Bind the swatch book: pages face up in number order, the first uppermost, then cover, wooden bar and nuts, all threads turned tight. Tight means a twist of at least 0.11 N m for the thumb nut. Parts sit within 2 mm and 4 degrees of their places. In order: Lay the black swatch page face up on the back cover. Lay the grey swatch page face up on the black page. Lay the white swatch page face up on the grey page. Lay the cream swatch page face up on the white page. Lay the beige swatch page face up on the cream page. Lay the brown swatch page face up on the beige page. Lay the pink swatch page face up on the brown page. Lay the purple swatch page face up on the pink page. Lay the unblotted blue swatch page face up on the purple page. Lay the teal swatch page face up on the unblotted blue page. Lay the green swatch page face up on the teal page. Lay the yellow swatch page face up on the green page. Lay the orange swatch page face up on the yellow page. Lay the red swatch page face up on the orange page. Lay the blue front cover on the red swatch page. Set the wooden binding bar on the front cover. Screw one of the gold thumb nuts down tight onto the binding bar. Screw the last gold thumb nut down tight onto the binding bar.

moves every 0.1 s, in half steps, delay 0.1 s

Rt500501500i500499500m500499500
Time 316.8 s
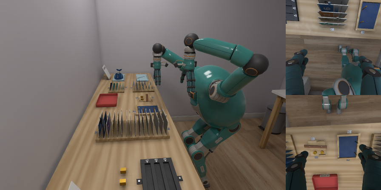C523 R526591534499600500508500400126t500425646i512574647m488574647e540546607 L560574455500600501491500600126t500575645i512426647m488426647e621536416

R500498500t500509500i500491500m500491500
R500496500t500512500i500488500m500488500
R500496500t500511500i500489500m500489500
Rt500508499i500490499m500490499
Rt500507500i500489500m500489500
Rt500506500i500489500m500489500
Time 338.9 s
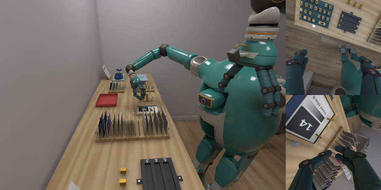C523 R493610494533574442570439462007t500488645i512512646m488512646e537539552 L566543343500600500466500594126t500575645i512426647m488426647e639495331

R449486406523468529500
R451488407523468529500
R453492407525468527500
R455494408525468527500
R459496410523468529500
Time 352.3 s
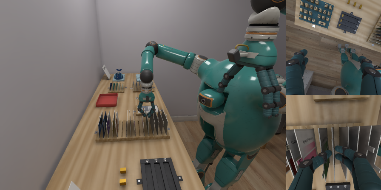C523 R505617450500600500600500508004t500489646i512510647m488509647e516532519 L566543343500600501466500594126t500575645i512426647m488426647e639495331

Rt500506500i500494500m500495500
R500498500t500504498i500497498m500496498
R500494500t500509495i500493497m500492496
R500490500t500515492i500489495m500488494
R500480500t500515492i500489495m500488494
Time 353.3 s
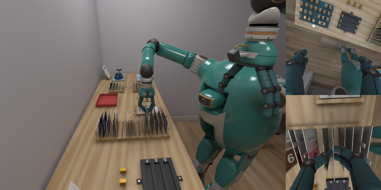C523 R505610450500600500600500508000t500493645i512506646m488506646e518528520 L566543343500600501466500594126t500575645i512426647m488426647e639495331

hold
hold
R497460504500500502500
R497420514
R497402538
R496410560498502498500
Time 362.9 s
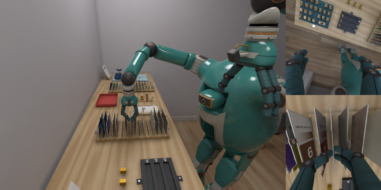C523 R481617439500600500600500507000t500491646i512508647m488508646e512531502 L566543343500600501466500594126t500575645i512426647m488426647e639495331

R500494500t500501499i500498499m500499500
R500490500t500507496i500494497m500496498
R500480500t500514493i500490495m500493496
R500472500t500517492i500488495m500490495
R500470500m500490495
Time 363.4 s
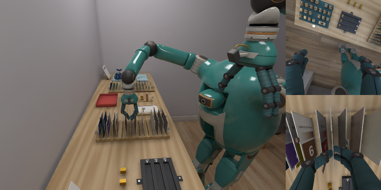C523 R481613439500600500600500507000t500493645i512507646m488507646e513530503 L566543343500600501466500594126t500575645i512426647m488426647e639495331

R500476500i500488495
R500486500t500514493i500488494
Rm500489495
hold
hold
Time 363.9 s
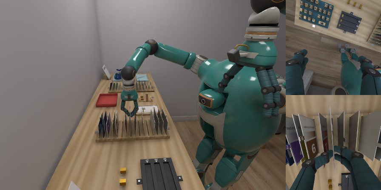C523 R481609439500600500600500507000t500493645i512507646m488507646e513528503 L566543343500600501466500594126t500575645i512426647m488426647e639495331

R497460504e509476504
R496420511500498500500
R496400532
R497406556498502498500
R497424569490512488500
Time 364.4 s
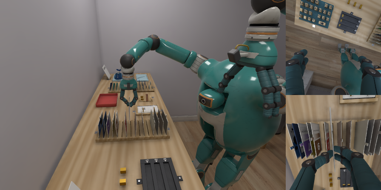C523 R481590446500600499600500507000t500493645i512507646m488507646e518520511 L566543343500600501466500594126t500575645i512426647m488426647e639495331

R500452573482524478500
R506476575477532473500
R512486572476534469500
R516494573476536469500
R520500575476536469500
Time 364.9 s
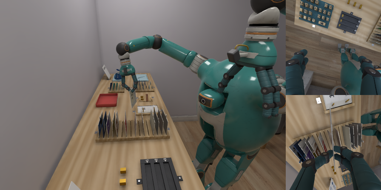C523 R483582466521594475595474482000t500493645i512507646m488507646e526524532 L566543343500600501466499594126t500575645i512426647m488426647e639495331

R523508580476536469500
R524514582476534469500
R526518583476534469500
R528522583476536469500
R528530583474536468500
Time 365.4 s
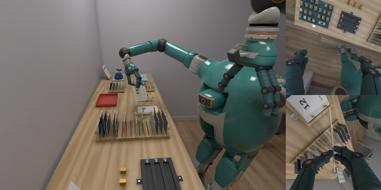C523 R491586488533576444572441463000t500493645i512507646m488507646e539531551 L566543343500600501466499594126t500575645i512426647m488426647e639495331

R529536581474534468500
R529540579476534469500
R528544577476536469500
R524550572474536468500
R522556565473534470500
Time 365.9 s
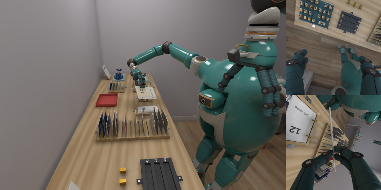C523 R498597510528549417537415463000t500493645i512507646m488507646e550536560 L566543343500600501466499594126t500575645i512426647m488426647e639495331

R519560559475534471500
R517566550476536469500e479532494
R512568541479532473500
R506568530483526480500
R505564517490514488500
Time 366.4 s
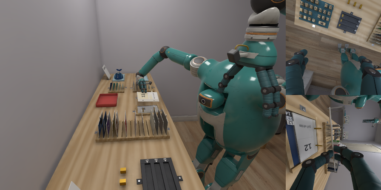C523 R502615522510524404505403476000t500493645i512507646m488507646e544547559 L566543343500600501466500594126t500575645i512426647m488426647e639496331

R502554509495504495500
R500532502
hold
hold
hold
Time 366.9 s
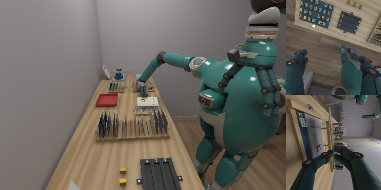C523 R503623523509522403502402478000t500493645i512507646m488507646e540553557 L566543343500600501466500594126t500575645i512426647m488426647e639496331

R501500486501500496500
R503502474501500494500
R503504476
R501504486
R501508494
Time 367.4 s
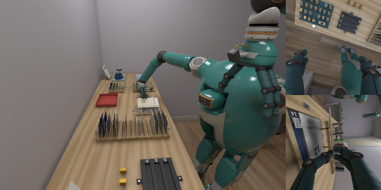C523 R503624519510522403500403478000t500493645i512507646m488507646e540552557 L566543343500600501466500594126t500575645i512426647m488426647e639496331

R500510498
R500512500
R500514500
R500522500
R500528500
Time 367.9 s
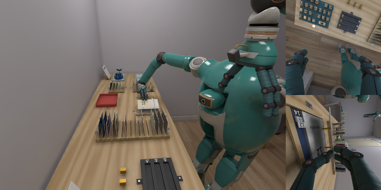C523 R503628519510522403500403478000t500493645i512507646m488507646e539555556 L566543343500600501466500594126t500575645i512426647m488426647e639496331

R500530500t500513494m500488494
R500528500
R500518500
hold
hold
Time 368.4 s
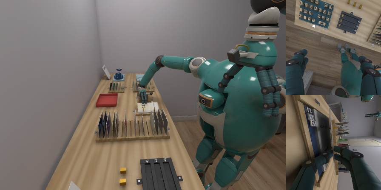C523 R503633518510522403500403478000t500493645i512507646m488507646e537560554 L566543343500600501466500594126t500575645i512426647m488426647e639496331

R500500500t500510495i500491496m500491496
R500498502t500503499i500497499m500497499
R498496510t500499500i500501500m500501500
R498494520t500498500i500502500m500502500
R498488530t500497500i500503500m500503500
R498480530502498502500t500501500i500500499m500499500
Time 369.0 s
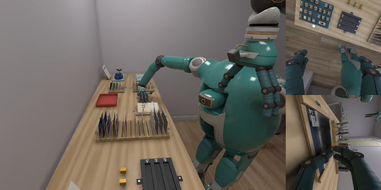C523 R503632522510522403500403478001t500490645i512508646m488509646e538560555 L566543343500600501466500594126t500575645i512426647m488426647e639496331

R501464515508486512500t500498500i500503500m500502500
R503448495516474522500t500498500
R508448479521468527500t500497500
R512456470525466529500i500502500m500502500
R514464462525466529500
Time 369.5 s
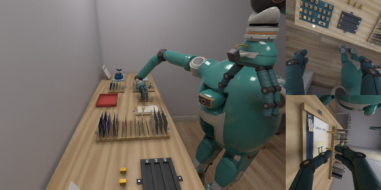C523 R504620521525541412525410465006t500488646i512511646m488511646e543545558 L566543343500600500466500594126t500575645i512426647m488426647e639496331

R517466454523466529500t500499500
R519468447523466529500
R522472441523466527500
R525476438523466527500
R523476433523466529500
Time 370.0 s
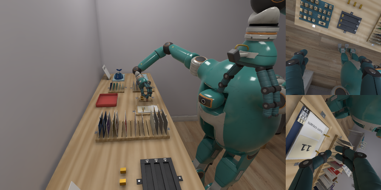C523 R510612506535566434559430461008t500487646i512512646m488512646e552536561 L566543343500600500466500594126t500575645i512426647m488426647e639496331

R524478431522468531500
R526482430525468529500
R527486428525466529500
R525488423523466529500
R525490423523466527500e454484466
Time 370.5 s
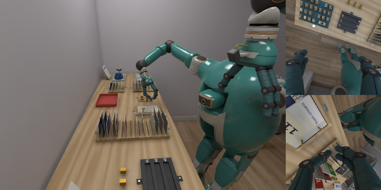C523 R517608486529588462587459471008t500487646i512512646m488512646e550533559 L566543343500600500466500594126t500575645i512426647m488426647e639496331

R523492427523468527500
R522494429523468529500
R522500431523466529500
R520500433523466529500
R517502434521470527500
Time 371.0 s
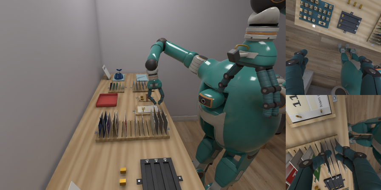C523 R522607466511599490599489496008t500487646i512512646m488512646e532528542 L566543343500600500466500594126t500575645i512426647m488426647e639495331

R515506436517478520500
R510510437511484514500e449486408
R505508462e474486444
R502502488e494494487
hold
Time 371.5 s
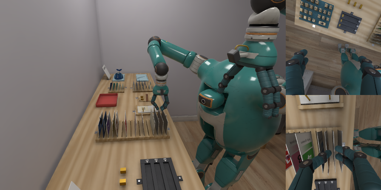C523 R525608454500600500600500508008t500487646i512512646m488512646e521524524 L566543343500600501466500594126t500575645i512426647m488426647e639495331

hold
hold
hold
R500516498
R503530496
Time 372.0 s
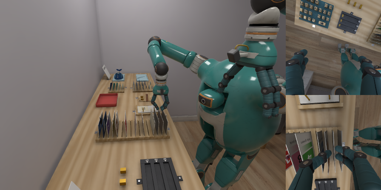C523 R525610454500600500600500508008t500487646i512512646m488512646e521525524 L566543343500600501466500594126t500575645i512426647m488426647e639495331

R502526490
R501516484
R500514480
R498516481
R494516487
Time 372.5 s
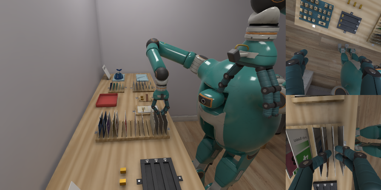C523 R525615450500600500600500508008t500487646i512512646m488512646e517528519 L566543343500600500466500594126t500575645i512426647m488426647e639495331

R493514493
hold
R500502498
Rt500504500i500496500m500497500
R500500500t500505500m500496500
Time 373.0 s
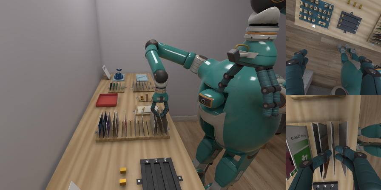C523 R524617448500600500600500508007t500487646i512512646m488512646e516529517 L566543343500600500466500594126t500575645i512426647m488426647e639495331

Rt500505500i500496500
Rt500505500i500495500m500496500
R500498500t500502500i500495500m500496500
R500494500i500499500m500499500
R500490500t500507496i500496497m500496498
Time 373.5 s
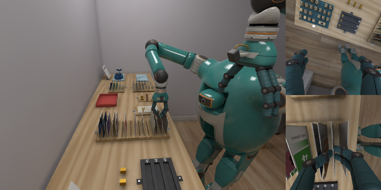C523 R524617449500600500600500508000t500491646i512507647m488508647e517529517 L566543343500600501466500594126t500575645i512426647m488426647e639495331

R500480500t500514493i500492495m500492496
R500472500t500517491i500488494m500489494
R500472500t500515492
R500476500m500489495
R500486500
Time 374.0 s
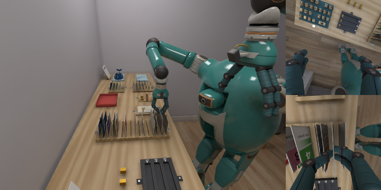C523 R524610449500600500600500508000t500494645i512507646m488507646e518526519 L566543343500600501466500594126t500575645i512426647m488426647e639495331

hold
hold
R499460506
R497420514e529460528
R498402532e543456549
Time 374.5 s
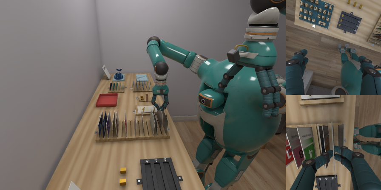C523 R524601450500600500600500507000t500494645i512507646m488507646e522521522 L566543343500600501466500594126t500575645i512426647m488426647e639495331

R496404552498502498500
R493426564492512490500
R490456569484524478500
R488476569477532471500
R487486565475534471500
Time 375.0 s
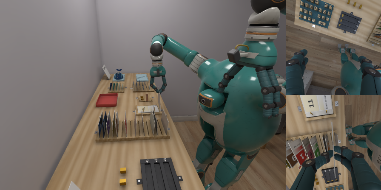C523 R522583467513598487599486492000t500494645i512507646m488507646e538522546 L566543343500600501466499594126t500575645i512426647m488426647e639495331

R486494562476536469500
R485500564476536469500
R484506568476534469500
R482512572475534471500
R481520574475536471500
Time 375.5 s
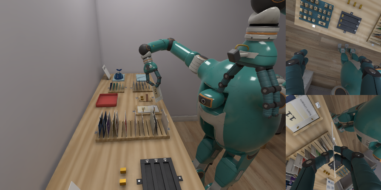C523 R518583486530585456583454469000t500494645i512507646m488507646e556530562 L566543343500600501466499594126t500575645i512426647m488426647e639495331

R482524572476536469500
R482528572476534469500
R482534570475534471500
R484540568475536471500
R485544564476536469500
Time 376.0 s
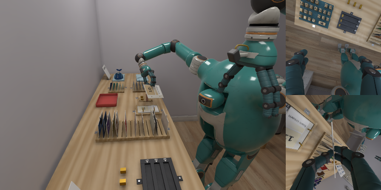C523 R513592505532561427553425460000t500494645i512507646m488507646e564533566 L566543343500600501466500594126t500575645i512426647m488426647e639495331

R486550560474534468500
R487556557473534470500
R488560551475536471500
R489564545478536469500
R493568535479532473500
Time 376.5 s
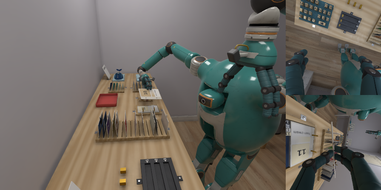C523 R510607520518533407515406470000t500494645i512507646m488507646e554538563 L566543343500600501466500594126t500575645i512426647m488426647e639495331

R495570526482526480500e452554486
R497564516490516488500e467556491 Le498504498
R498554508497506495500e479546494
R500528502e487524495
hold
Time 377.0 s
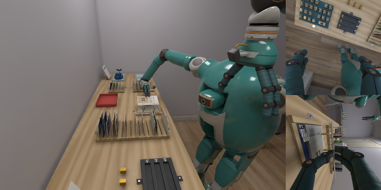C523 R509622524509523403503403478000t500494645i512507646m488507646e545550560 L566543343500600500466500594126t500575645i512426647m488426647e639495331

hold
hold
hold
hold
R501502486
R501506476
